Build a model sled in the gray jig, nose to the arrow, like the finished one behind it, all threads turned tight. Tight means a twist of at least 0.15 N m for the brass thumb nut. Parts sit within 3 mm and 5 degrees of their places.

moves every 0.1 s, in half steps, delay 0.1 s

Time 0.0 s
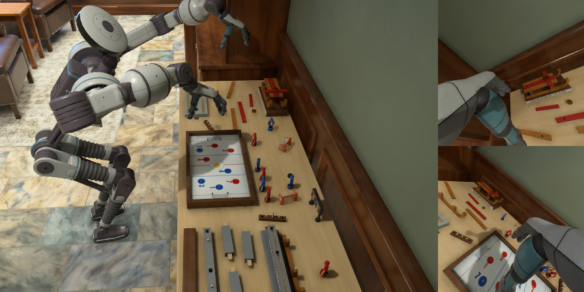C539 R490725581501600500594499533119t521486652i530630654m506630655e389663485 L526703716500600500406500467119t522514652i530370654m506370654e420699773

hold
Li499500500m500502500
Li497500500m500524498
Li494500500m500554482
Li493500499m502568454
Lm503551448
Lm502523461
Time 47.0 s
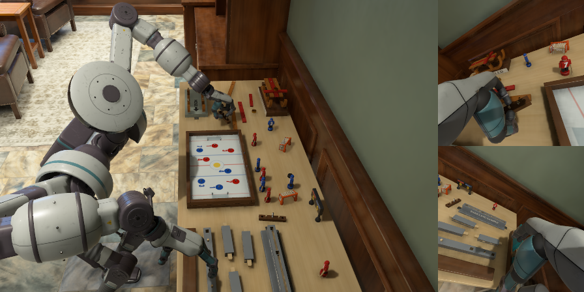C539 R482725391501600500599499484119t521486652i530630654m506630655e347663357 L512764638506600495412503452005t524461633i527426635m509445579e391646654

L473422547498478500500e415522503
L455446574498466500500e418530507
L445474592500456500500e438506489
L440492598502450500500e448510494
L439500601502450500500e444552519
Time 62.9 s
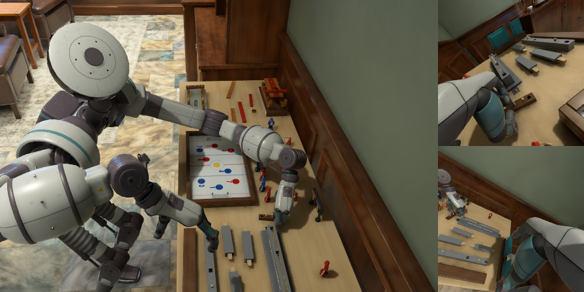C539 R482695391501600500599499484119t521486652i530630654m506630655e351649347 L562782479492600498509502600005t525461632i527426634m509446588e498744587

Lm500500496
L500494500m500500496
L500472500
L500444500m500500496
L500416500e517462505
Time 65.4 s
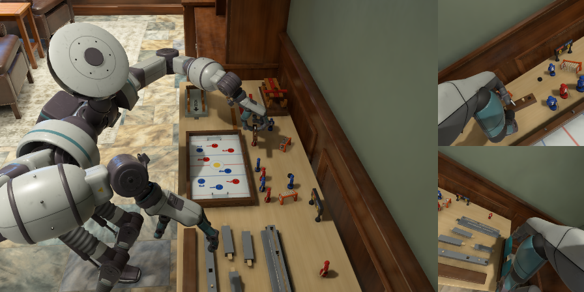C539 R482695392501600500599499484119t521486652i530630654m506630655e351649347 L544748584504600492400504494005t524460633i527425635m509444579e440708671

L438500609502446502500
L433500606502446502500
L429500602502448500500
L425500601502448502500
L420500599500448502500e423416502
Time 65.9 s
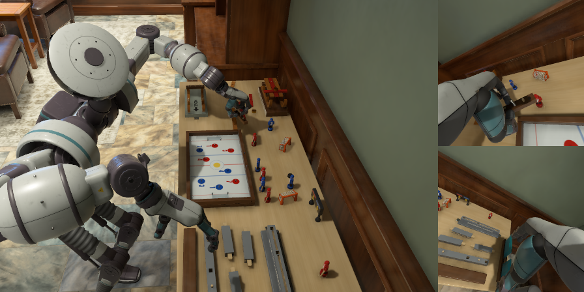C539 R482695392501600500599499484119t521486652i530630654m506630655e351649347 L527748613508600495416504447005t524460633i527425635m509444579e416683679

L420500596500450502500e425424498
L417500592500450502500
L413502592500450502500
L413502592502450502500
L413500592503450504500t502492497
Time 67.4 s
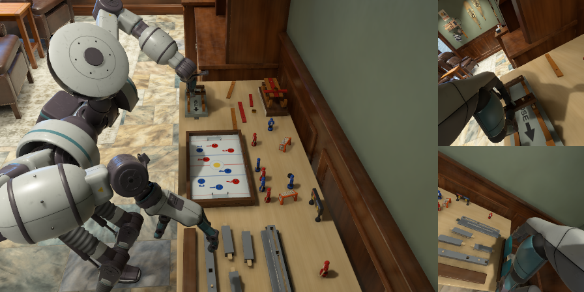C539 R482695392501600500599499484119t521486652i530630654m506630655e351649347 L469760677507600505516504401005t525460633i527425635m509444579e375645670

hold
L500500498500498500500
hold
hold
hold
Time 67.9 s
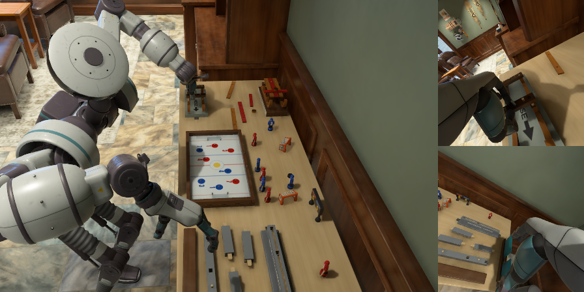C539 R482695391501600500599499484119t521486652i530630654m506630655e351649347 L469762676507600505517504401005t525460633i527425635m509444579e377646671

L500504500
L500508498502502498500
L500510498
L500508498500500500500
L502506500
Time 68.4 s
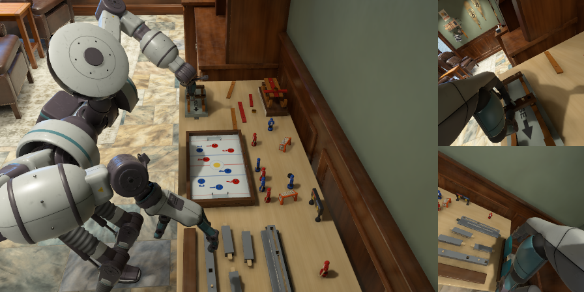C539 R482695391501600500599499484119t521486652i530630654m506630655e351649347 L469764676508600506516504401005t525460633i527425635m509444579e378647672

L502508500
L500510500
L500510500
L500510500
L500510500
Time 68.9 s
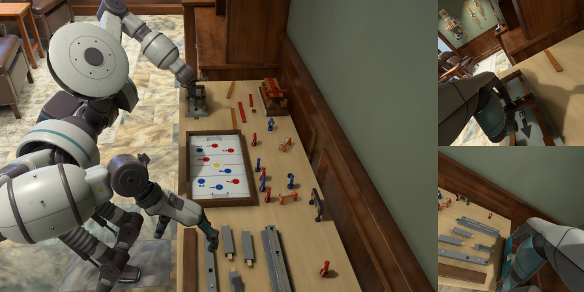C539 R482695391501600500599499484119t521486652i530630654m506630655e351649347 L469766676508600506516504401005t525460633i527425635m509444579e379648672

hold
hold
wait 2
L500500498500502500500
L500500498500506500500
L500500498500506500500
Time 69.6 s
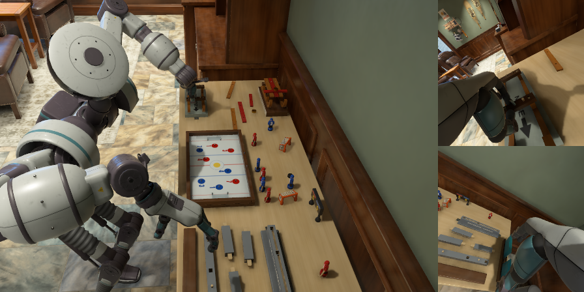C539 R482695392501600500599499484119t521486652i530630654m506630655e351649347 L469767676508600506515504401005t525460633i527425635m509444579e379648672

L500500498500506500500
L502500498498506500500
L500500498498504500500
L500500498
hold
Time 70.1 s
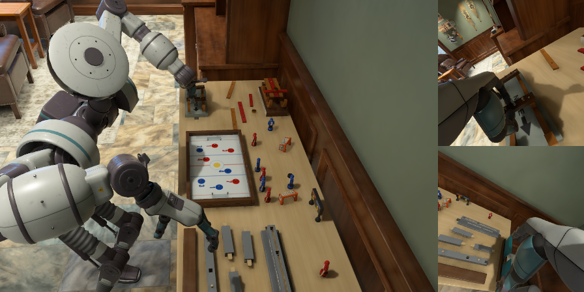C539 R482695392501600500599499484119t521486652i530630654m506630655e351649347 L469767675508600505510504401005t525460633i527425635m509444579e378647672

hold
hold
hold
L500500502
hold
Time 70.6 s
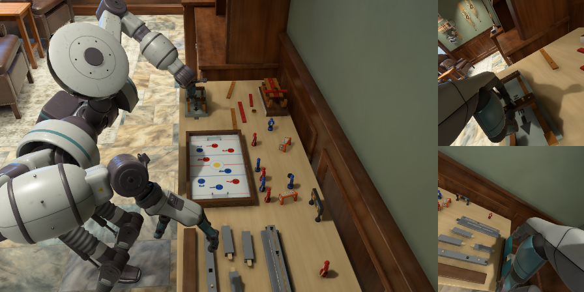C539 R482695391501600500599499484119t521486652i530630654m506630655e351649347 L469768675508600504510504401005t525460633i527425635m509444579e378647672

L499500504
Lt501494498i500507497
Lt500498499i500503499
Lt500501500i501500500
Li501499500
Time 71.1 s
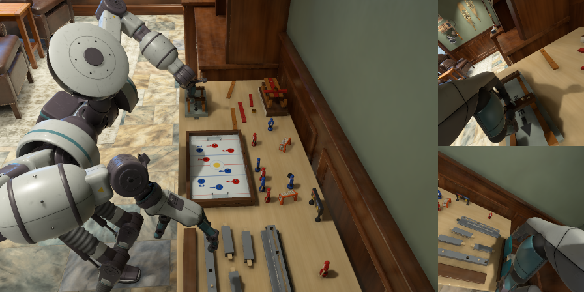C539 R482695391501600500599499484119t521486652i530630654m506630655e351649347 L469768676508600504510504401006t525461633i527425635m509444579e378647672

Lt500501500i500499500
Li499499500
Lt500503500i499497500
Lt500507501i499492499m500501504
Lt500507500i499491499m500500507
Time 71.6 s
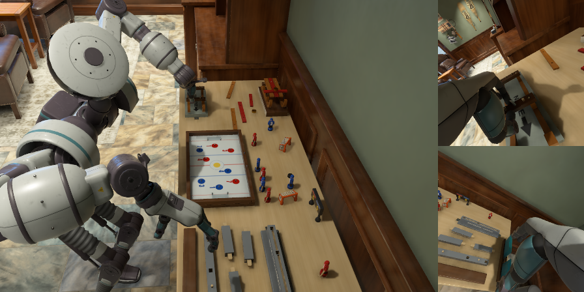C539 R482695391501600500599499484119t521486652i530630654m506630655e351649347 L469768676508600505510504401010t525464633i527422636m509444579e378647672

Lt500504500i499494500m500500507
Lm500500508
Lt500499500m500500506
Lm500501506
hold
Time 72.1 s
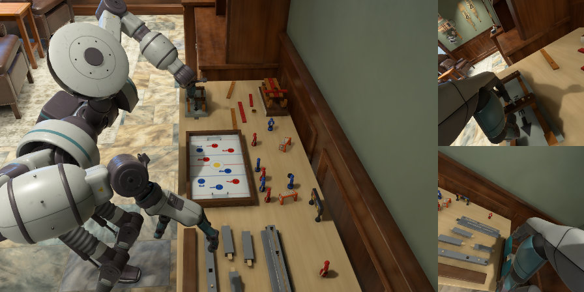C539 R482695391501600500599499484119t521486652i530630654m506630655e351649347 L469768676508600505510504401018t524469633i525415635m509445590e378647672

hold
Lm500500501
L500498500
L500494500
L500490500
L500480500
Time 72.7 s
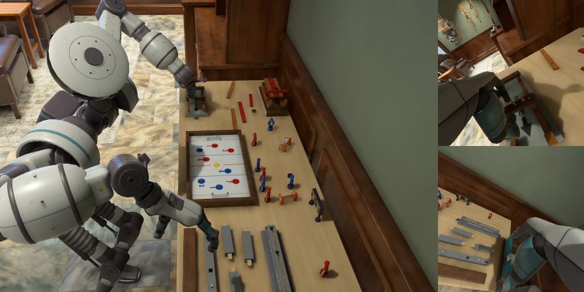C539 R482695392501600500599499484119t521486652i530630654m506630655e351649347 L469767676508600505510504401018t524468633i525415635m509446593e378647672

L500470500e483492493
L502456502500502502500e474486490
L507444507500508502500e471476484
L527438528500526500500e462470480
L548442551498546500500t500502500i500498500e460474480
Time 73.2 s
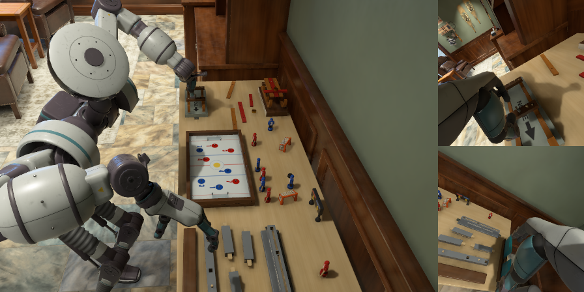C539 R482695391501600500599499484119t521486652i530630654m506630655e351649347 L470755677507600504505504400017t524468633i525415635m509446593e371641668

L563462569498560500500t500503500
L571484580498568500500
L575498581498570500500
L573502580498568498500
L561502565500558498500
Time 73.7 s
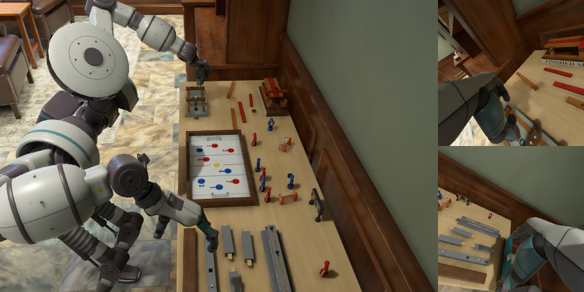C539 R482695392501600500599499484119t521486652i530630654m506630655e351649347 L488749696506600498449501414021t524471633i525413635m509445593e371639667

L547500553500546498500
L539500544500540498500e539494504
L539500544500538498500
L539500544500536498500
L539502542500534498500
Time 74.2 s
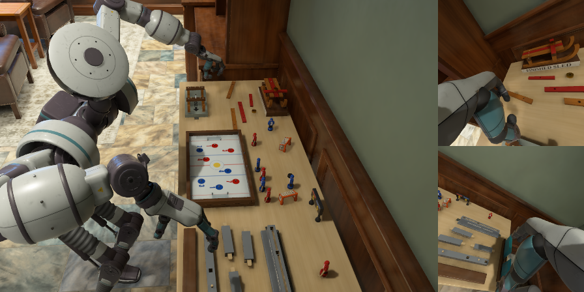C539 R482695391501600500599499484119t521486652i530630654m506630655e351649347 L500748710504600495419500442021t524471633i525413635m509445593e380642670

L537502541500534498500
L537502543500536500500
L544502548500542500500
L550502551500546500500
L553506553500548500500
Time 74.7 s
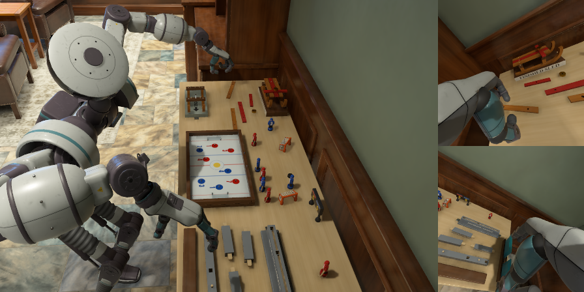C539 R482695391501600500599499484119t521486652i530630654m506630655e351649347 L510749720503600493405500470021t524471633i525413635m509445593e382663677

L553512554500548502500
L553516554500548502500
L544532546500542500500
L531556532502530500500
L517572520502518502500
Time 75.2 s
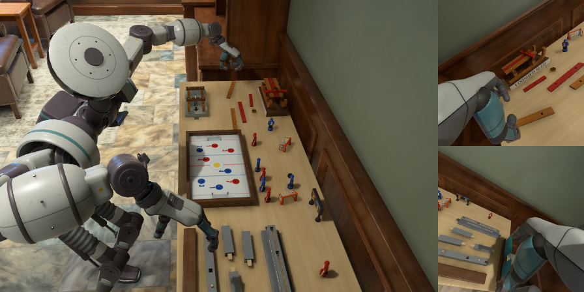C539 R482695392501600500599499484119t521486652i530630654m506630655e351649347 L525754735499600491401501516021t524471633i525413635m509445593e414689679

L505574509
L499566504
L496556503
L498540502
L500520500
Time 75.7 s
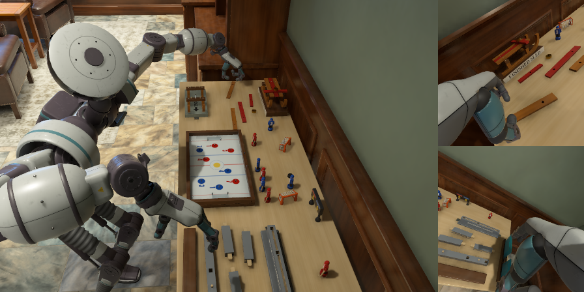C539 R482695391501600500599499484119t521486652i530630654m506630655e351649347 L526772737498600492402500522021t524471633i525413635m509445593e422694678

hold
hold
hold
L498510488t500499500i500501500
L496524476t500496499i500504499m500500498
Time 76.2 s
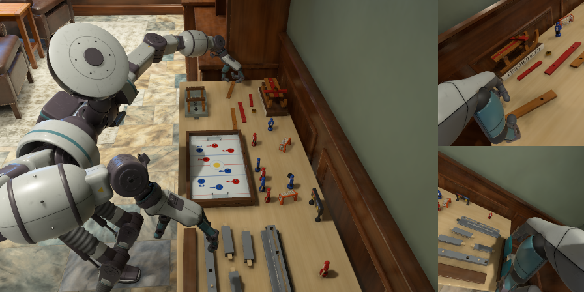C539 R482695391501600500599499484119t521486652i530630654m506630655e351649347 L526773736498600492402500521021t524471633i525413635m509445593e422694678

L494532475t500499500i500501500m499500500
L495534479t500496499i500503499m500500498
L498534486t500501500i500499500m500500501
L499528494
L500516500
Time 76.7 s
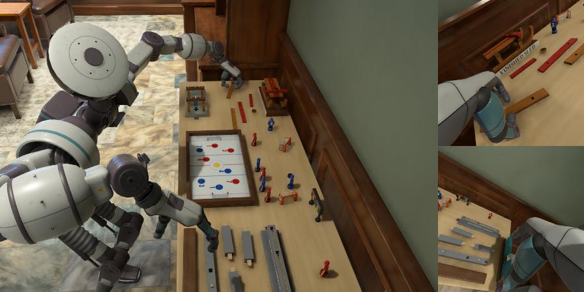C539 R482695391501600500599499484119t521486652i530630654m506630655e351649347 L525782731498600492402500521017t524468633i525415635m508446592e419693678

hold
hold
Lt500499501i500501501
Lt500496501i500504501
hold
Lt500496500i501505500
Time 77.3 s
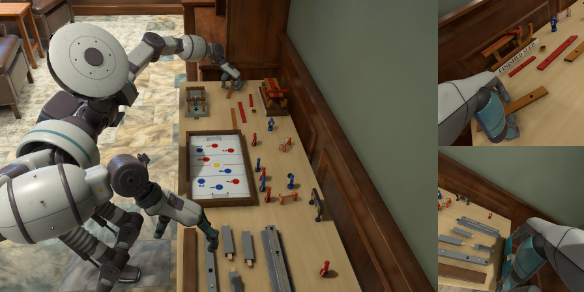C539 R482695391501600500599499484119t521486652i530630654m506630655e351649347 L525783731498600492402500521016t524467634i526417635m508445593e419693678

Li501505500
Lt500498500i501505500
Lt499498500i500505500
Lt499497500i500505500
Lt500500499i499500500
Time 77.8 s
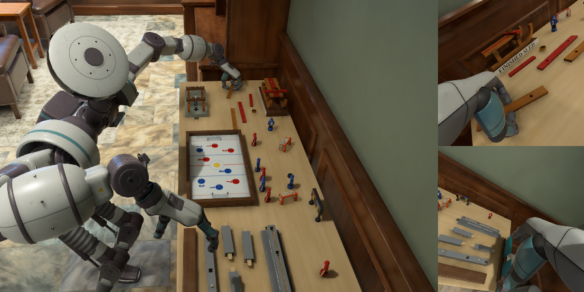C539 R482695391501600500599499484119t521486652i530630654m506630655e351649347 L525783731498600492402500521008t524463634i526424636m508445593e419693678

Lt500499499i500502499m500500499
Lt501496497i501505497m500500496
Lt501493497i501508496
Lm500500496
Lt501492497i502508497m500500496
Lt501492498m500500496
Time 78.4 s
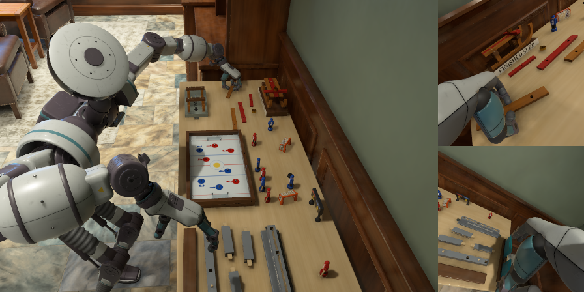C539 R482695392501600500599499484119t521486652i530630654m506630655e351649347 L525783731498600492402500521007t524463632i527425635m509445588e419693678

Lm500500496
Li501508497m500500496
L500496500
L500474500m500500496
L500448500
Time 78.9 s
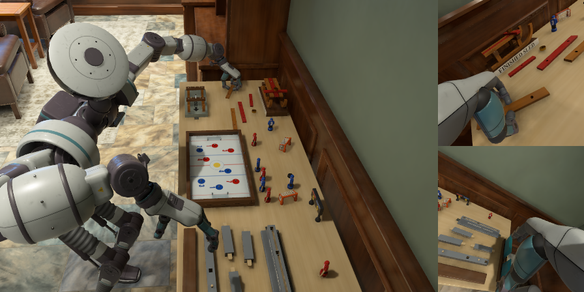C539 R482695391501600500599499484119t521486652i530630654m506630655e351649347 L525783731498600492402500521007t524462633i527425636m509445583e419693678

L500420500
L500402498i501508496m500499498
L493394493
L481400485500496500500
L456420466500490500500
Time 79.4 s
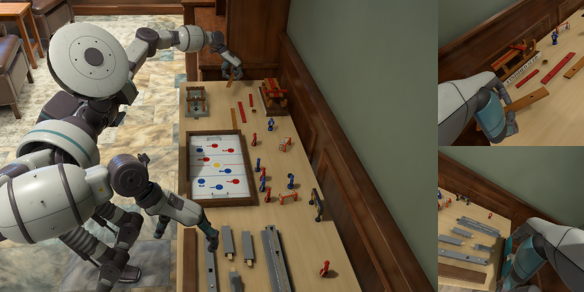C539 R482695391501600500599499484119t521486652i530630654m506630655e351649347 L525761730498600492402500521007t524462633i527425636m509444579e412687680

L433444444498486498500e383432500
L414470428498484498500e371428492
L405490422498482498500
L403502420498482500500
L405504422496482501500
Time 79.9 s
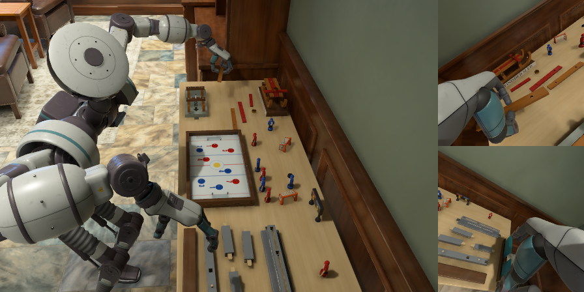C539 R482695391501600500599499484119t521486652i530630654m506630655e351649347 L504748713500600493400500506007t524462633i527426636m509444578e376664676

L407506423496480501500
L410512427498482500500
L426530439498486500500
L449548457498490500500
L475556480
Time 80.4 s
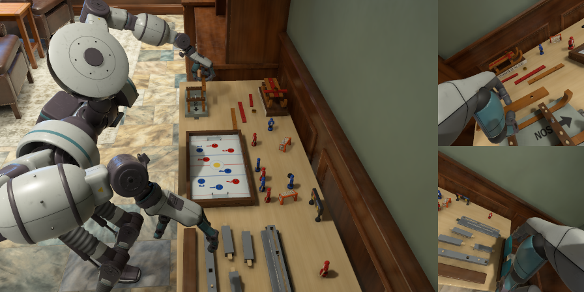C539 R482695391501600500599499484119t521486652i530630654m506630655e351649347 L482751696501600493400500491007t524462633i527426636m509444578e359649668

L491550495
L500530500498500500500
L500508500
hold
hold
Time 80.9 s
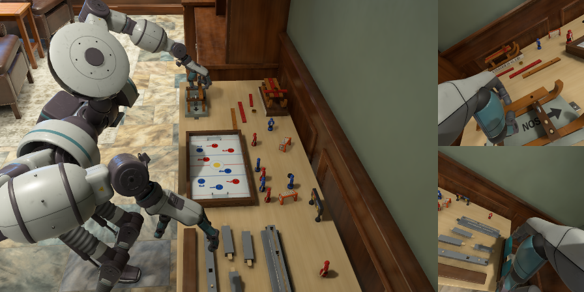C539 R482695392501600500599499484119t521486652i530630654m506630655e351649347 L479761693501600492401500489007t524462633i527426636m509444578e358650668

hold
L502506502498502502500
L502510502498504502500
L500510500498504502500
L498508500
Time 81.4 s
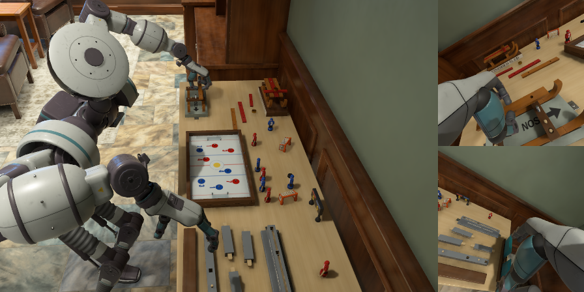C539 R482695391501600500599499484119t521486652i530630654m506630655e351649347 L479762693500600491400499491007t524462633i527426636m509444578e359652669

L498508500
L500508500
L500508500
L500510500
L500508500
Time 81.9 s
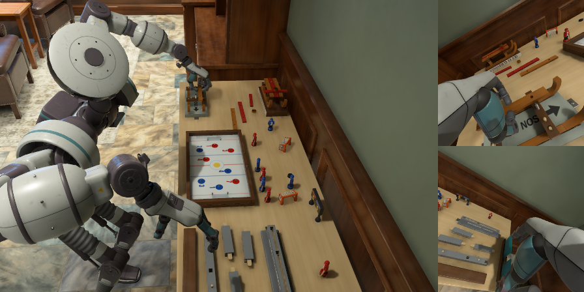C539 R482695391501600500599499484119t521486652i530630654m506630655e351649347 L479764693499600491400499492007t524462633i527426636m509444578e359653670

hold
hold
Lt501493498
Lt500497499i500504498
Lt500501500i500499500
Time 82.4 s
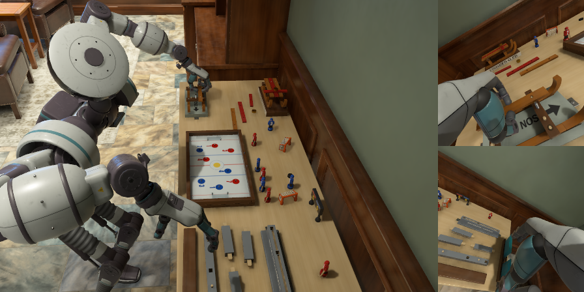C539 R482695391501600500599499484119t521486652i530630654m506630655e351649347 L479765693499600491400499492007t524463633i527426636m509444578e360654670

hold
Lt500501500i500499500
Lt500501500i500499500
Lt500502500i500498500
Lt500506501i499493499m500501502
Lt500507500i499491499m500501507
Lt500504500m500502509
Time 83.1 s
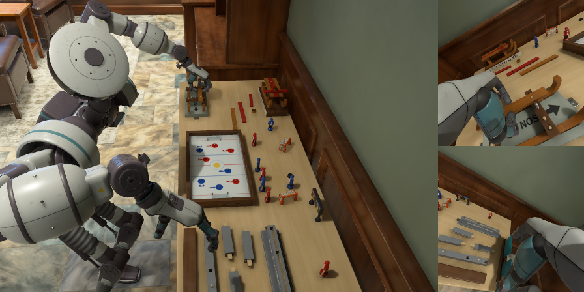C539 R482695391501600500599499484119t521486652i530630654m506630655e351649347 L479765693499600491400499492013t524466634i526422636m509444579e360653670

Lt500500499m500501509
Li500499500m500500507
Lm500499505
hold
Lm500500502
